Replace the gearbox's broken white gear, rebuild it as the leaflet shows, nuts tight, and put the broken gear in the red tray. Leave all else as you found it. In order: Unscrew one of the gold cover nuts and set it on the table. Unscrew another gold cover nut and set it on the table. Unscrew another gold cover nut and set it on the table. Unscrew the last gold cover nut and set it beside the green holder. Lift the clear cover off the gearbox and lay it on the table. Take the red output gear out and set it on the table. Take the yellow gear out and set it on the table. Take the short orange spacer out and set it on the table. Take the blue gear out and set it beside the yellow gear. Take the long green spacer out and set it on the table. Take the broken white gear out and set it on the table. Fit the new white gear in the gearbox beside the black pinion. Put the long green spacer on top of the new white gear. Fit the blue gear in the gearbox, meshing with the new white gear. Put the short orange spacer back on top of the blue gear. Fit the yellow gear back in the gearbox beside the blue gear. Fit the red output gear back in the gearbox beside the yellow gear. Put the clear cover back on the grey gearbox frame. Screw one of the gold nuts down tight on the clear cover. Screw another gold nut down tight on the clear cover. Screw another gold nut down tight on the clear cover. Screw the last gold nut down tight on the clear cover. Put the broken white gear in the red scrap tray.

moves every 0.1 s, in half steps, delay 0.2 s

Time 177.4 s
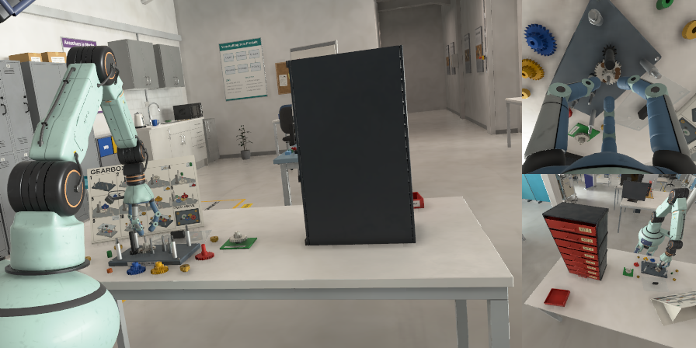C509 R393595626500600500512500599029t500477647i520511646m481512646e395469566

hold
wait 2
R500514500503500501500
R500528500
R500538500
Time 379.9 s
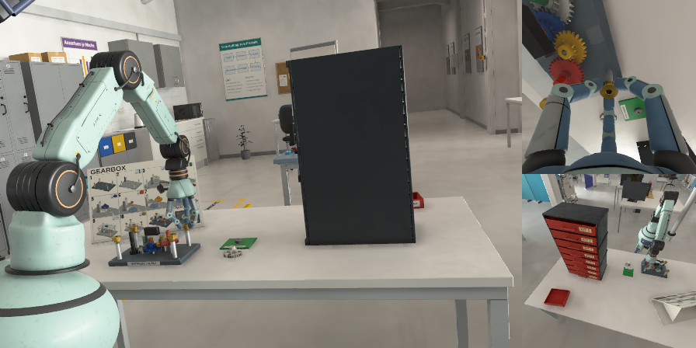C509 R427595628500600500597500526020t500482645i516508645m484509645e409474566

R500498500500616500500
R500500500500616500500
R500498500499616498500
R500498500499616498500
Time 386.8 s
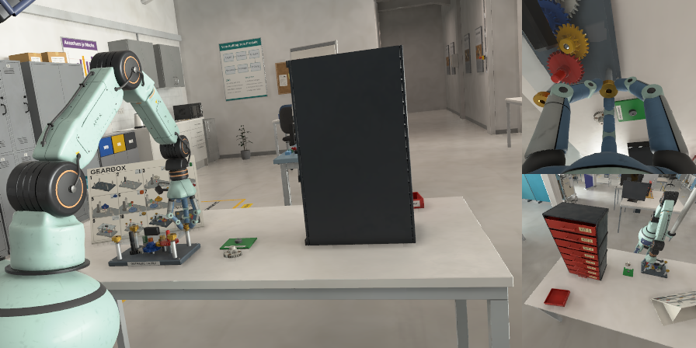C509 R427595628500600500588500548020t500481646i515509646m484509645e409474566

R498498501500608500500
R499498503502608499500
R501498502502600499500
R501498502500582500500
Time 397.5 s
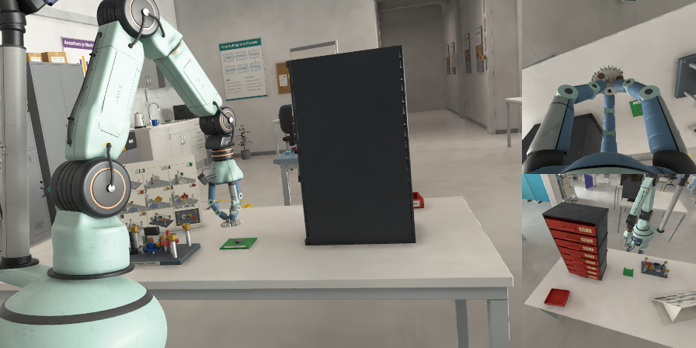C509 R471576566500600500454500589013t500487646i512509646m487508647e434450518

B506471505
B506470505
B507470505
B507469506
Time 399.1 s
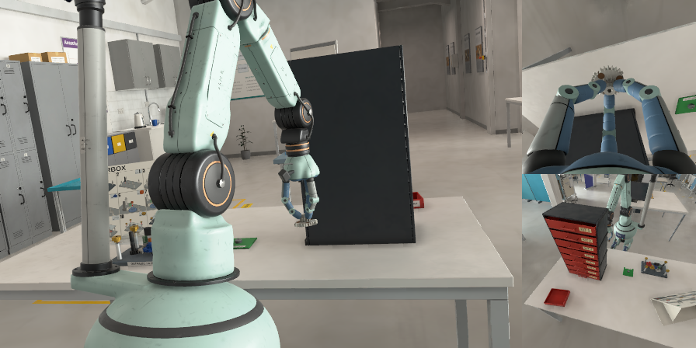C509 R523576546500600500448501585013t500487646i513509646m487508647e491450495

B508461506
Rm517493490 B509461507
B509460507
B509460507
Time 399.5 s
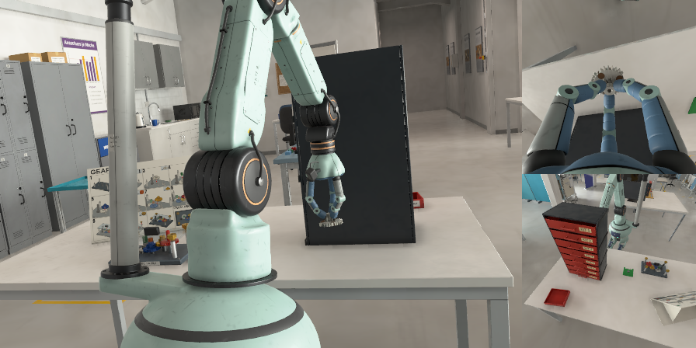C509 R536576541500600500446500584013t500487646i513509646m487508647e503450491

B509460507
B508460507
B508459507
B509459507
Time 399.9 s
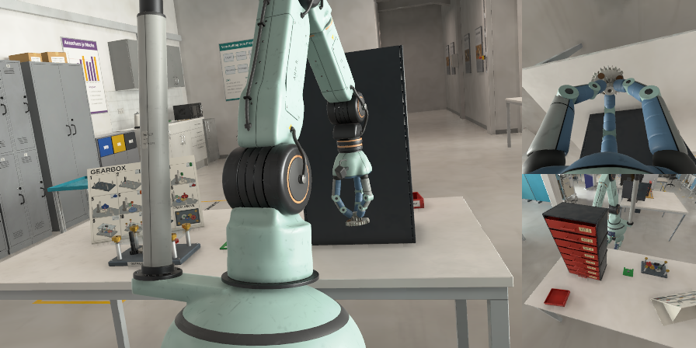C509 R552576537500600500444500583013t500487646i513509647m488509647e520450486

B509459507
B509459507
B509460508
B509460508
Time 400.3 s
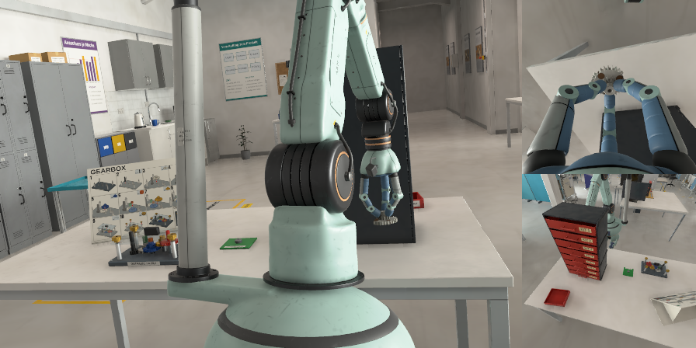C509 R568576532500600500442500582013t500487646i513509647m488509646e537450480

B509460507
B509460507
B508460507
B508460507
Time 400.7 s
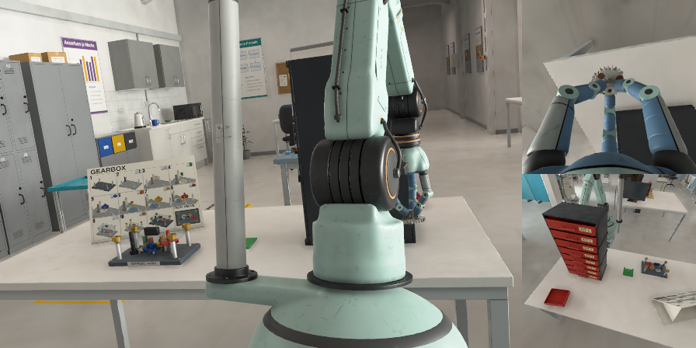C509 R583576528500600500441500580013t500487646i513509647m488509646e554450475

B509460507
B509461507
B508461507
B508462506
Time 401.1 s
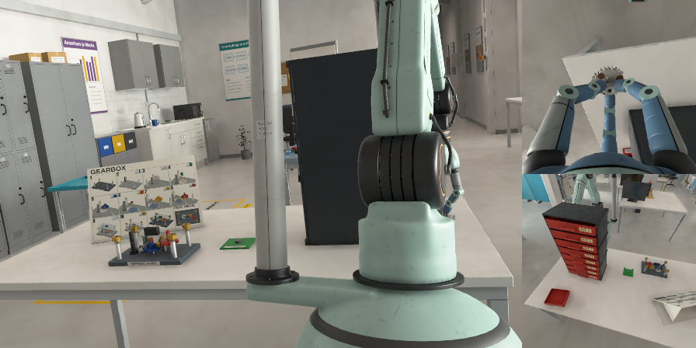C509 R601576524500600500439500579013t500487646i513509647m488508646e575450470

Rt501507497i484493491m515492491 B508463506
B508463507
B508463507
B508464506
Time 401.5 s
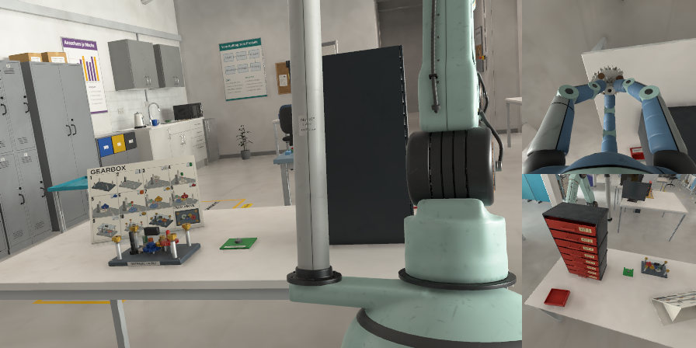C509 R616576520500600500437501578013t500487646i513509647m488508646e591450466

B508465506
B508465506
B507465506
B507467506
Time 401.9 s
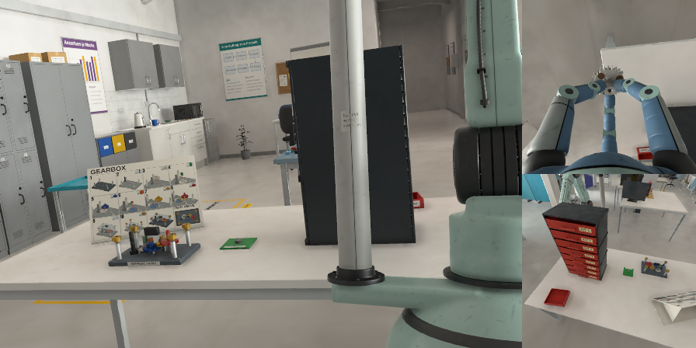C509 R628576518500600500436501577013t500487646i513509647m488508646e602450463

B507468506
B507469506
B507469505
B506469505
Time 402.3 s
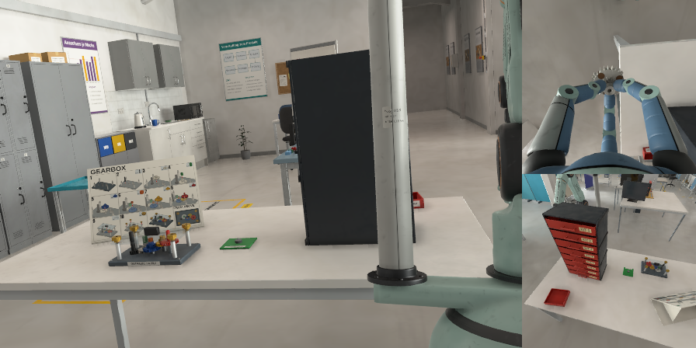C509 R641576515500600500434500575013t500487646i513509647m488508646e617450461

B506470505
B506472505
B506473505
B506474505
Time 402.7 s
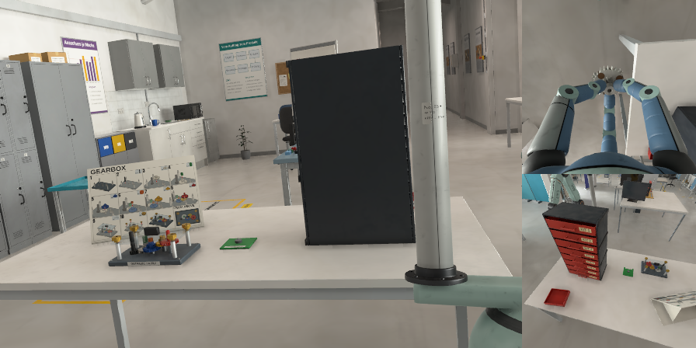C509 R654576513500600500433500574013t500487646i513509647m487508646e630450458

B506475505
B505476504
R500500500 B505477504
B505478504
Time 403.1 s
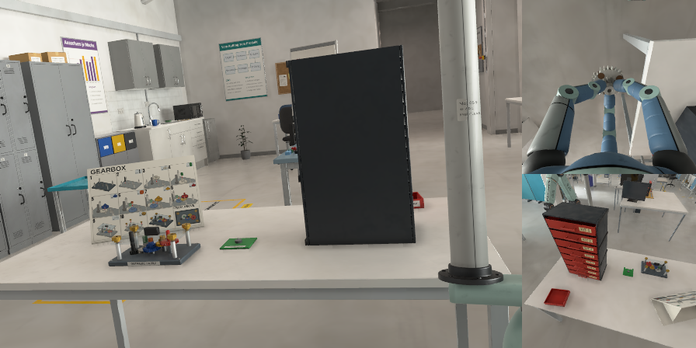C509 R664576512500600500432500573013t500487646i513509647m487508646e641450456

B504479504
B504480503
B504481503
B504483503
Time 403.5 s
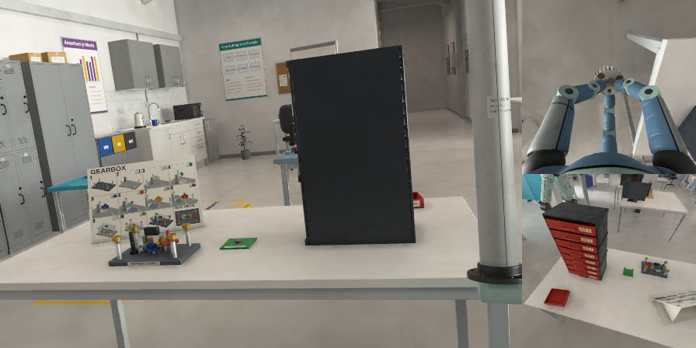C509 R673576511500600500431500573013t500487646i513509647m487508646e651450455

Rt501507497 B503484503
B503485503
B503486502
B503487502
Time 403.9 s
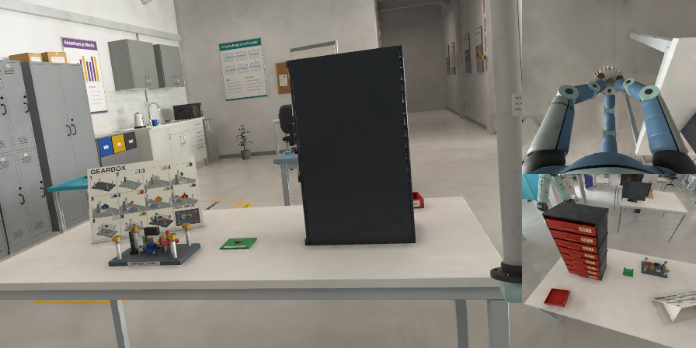C509 R680576510500600500431500572013t500487646i513509647m487508646e658450454

Rt501507497 B502489502
Rt501507497 B502491502
Rt501507497 B502492502
Rt501507497 B502493501
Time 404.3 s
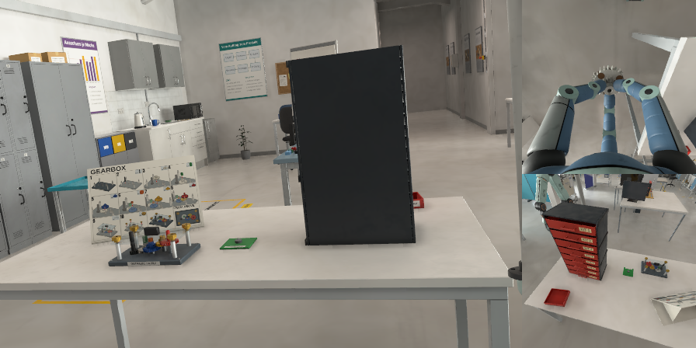C509 R685576509500600500430500571013t500487646i513509647m487508646e665450453

Rt501507497 B501494501
Rt501507497 B501495501
Rt501507497 B501496501
Rt501507497
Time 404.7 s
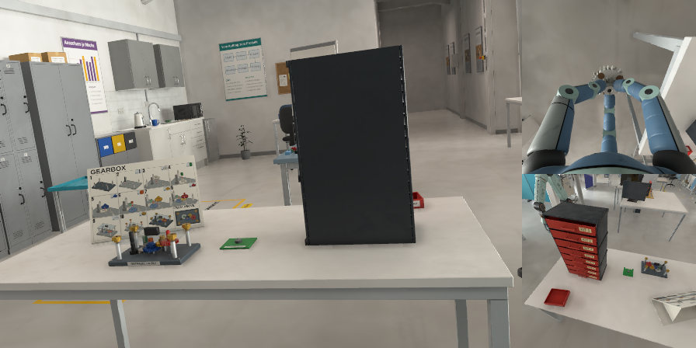C509 R687576509500600500430500571013t500487646i513509647m487508646e668450453

Rt501507496i483493490
Rt501507496
Rt501507497
Rt500509495i487491492m514491492
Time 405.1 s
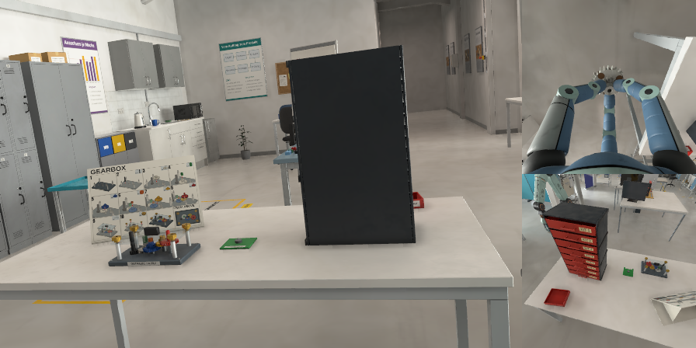C509 R688576509500600500430500571013t500487646i513509646m487508646e668450453

hold
hold
hold
B501499501
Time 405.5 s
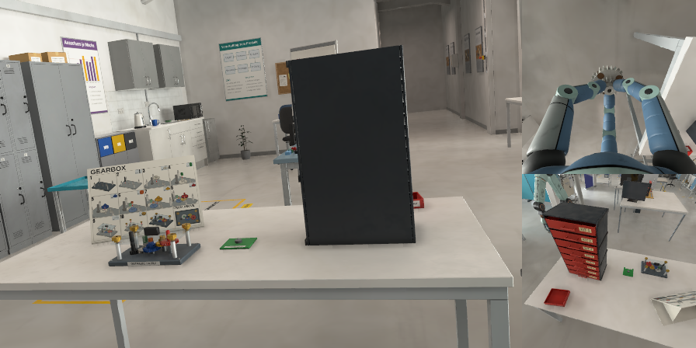C509 R688576509500600500430500571013t500487646i513508646m487508646e668450453

B503498503
B505496505
B508493508
B512490512
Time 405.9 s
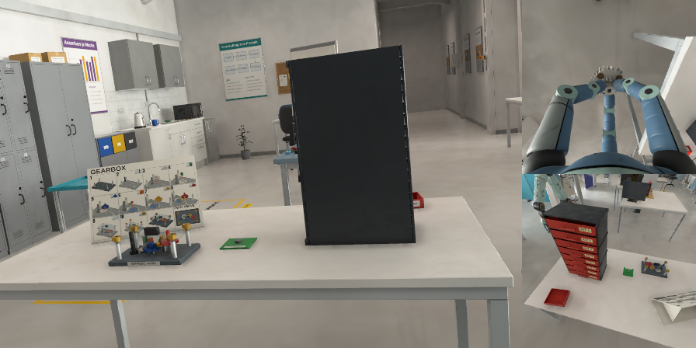C509 R688576510501600500429501571013t500486646i513508646m487508646e669450453

B515488514
B517487517
B519485519
B522483522
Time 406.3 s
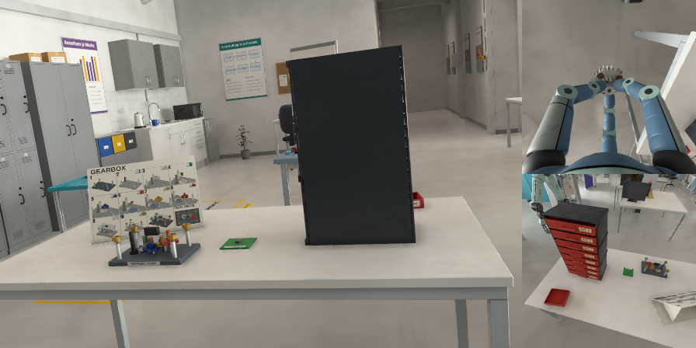C509 R691576515501600500427500568013t500486646i513508646m487508646e673450457

B525480524
B527478527
B530477529
B532476532
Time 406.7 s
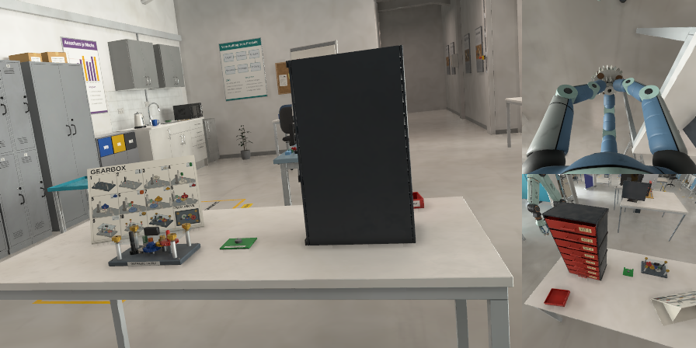C509 R696576525501600500421501562013t500486646i513508646m487508646e683450467

Rt500509496i486493492 B534474533
B537472536
B539470538
B540469539
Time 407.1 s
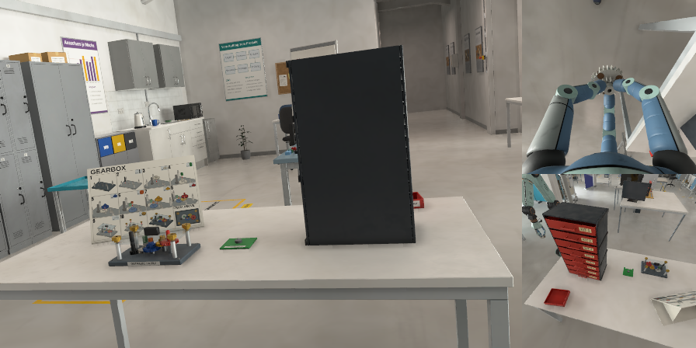C509 R700576537501600500416501555013t500486646i513508646m487508647e691450476

B542468541
B543468542
B545466543
B546465544
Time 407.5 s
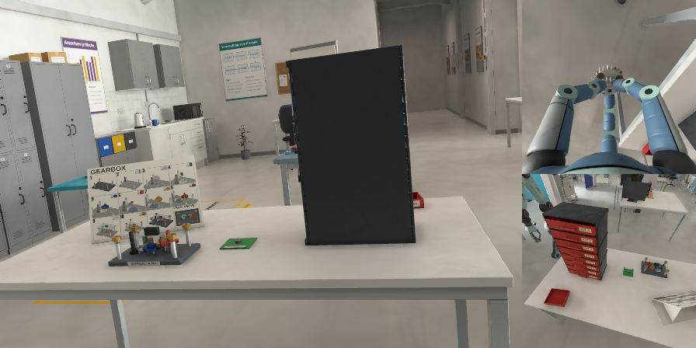C509 R705576557501600500409501542013t500486646i513508646m487508647e706450497

B547465546
B548464547
B549463547
B549463547
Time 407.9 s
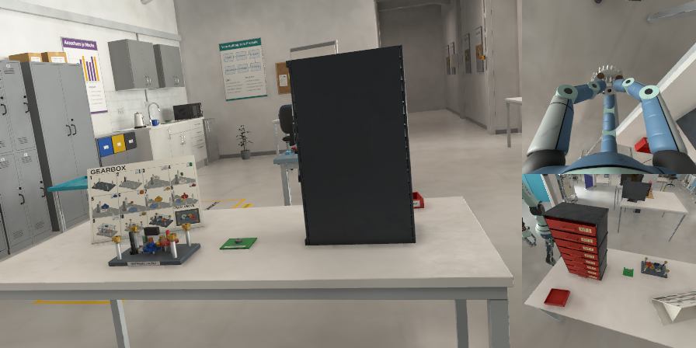C509 R707576577501600500404501529013t500486646i513508646m487508647e716450519

B549463549
B550463549
B550463548
B550463548
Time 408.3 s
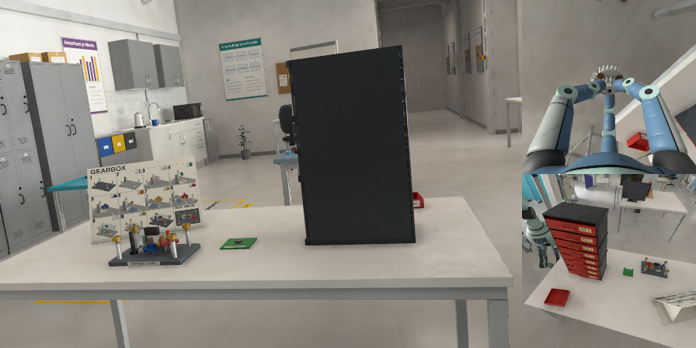C509 R706576599501600500401501515013t500486646i513508646m487508647e724450542

B549463548
B549463548
B549463547
B548464547
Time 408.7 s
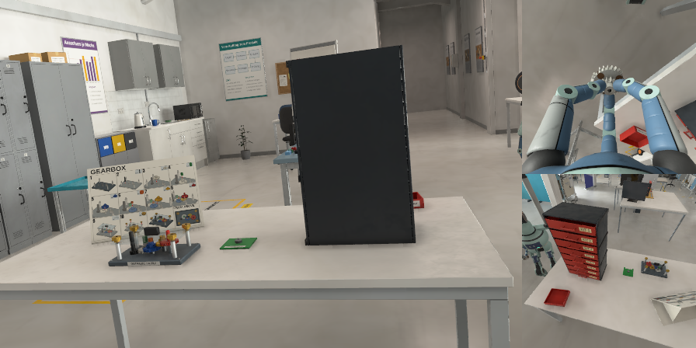C509 R702576618501600500400501502013t500486646i513508646m487508647e727450560

B547465546
B545466544
B544466543
B543467542
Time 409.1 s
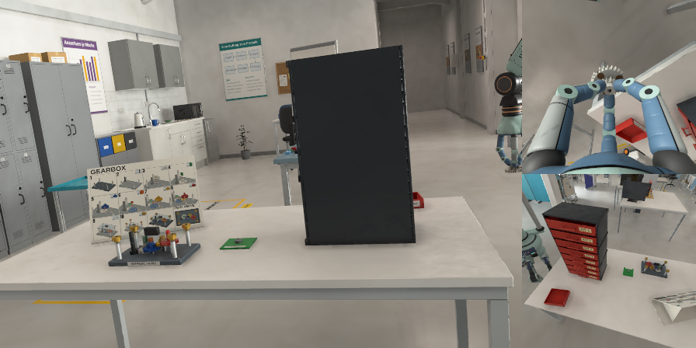C509 R696576638500600500401501487013t500486646i513508646m487508647e729450585

B542469540
B540470539
B537471537
B536472535
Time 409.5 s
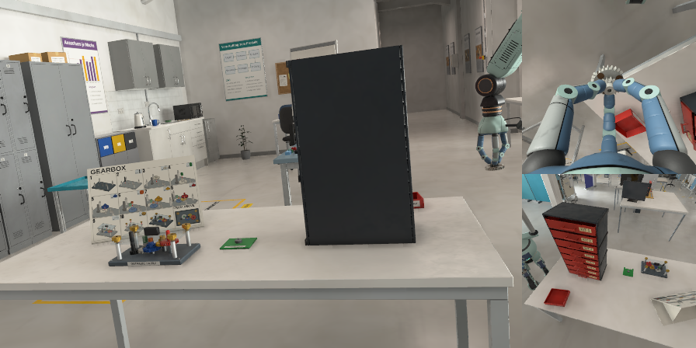C509 R687576654500600500403500475013t500486646i513508646m487508647e727450606

B533474532
B532476531
B529478529
B527479527
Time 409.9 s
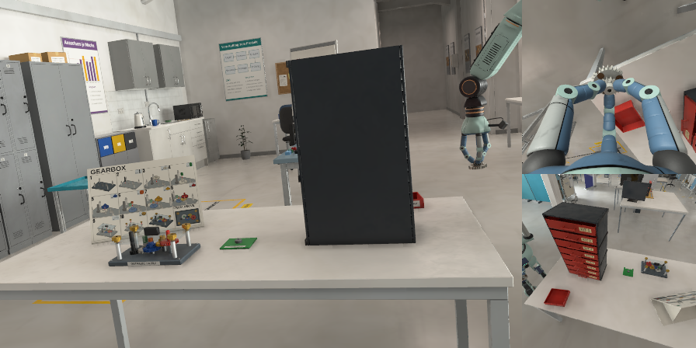C509 R679576667500600500406501465013t500486646i513508646m487508647e723450624

B524481524
B521483521
B519485518
B516487516
